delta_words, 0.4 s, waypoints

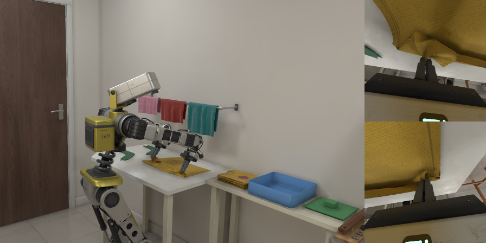R 27 611 1932, -39 85 -36, 69 1 -73, 3. L -173 588 2145, -39 86 -31, 62 0 -78, 4. Base. Camera 649, 1 16 99, 100 -4 0

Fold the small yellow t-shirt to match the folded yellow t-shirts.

R down 1 away 1 close 3 L right 1 down 3 away 1 tipaway 0 open 2 B500500500
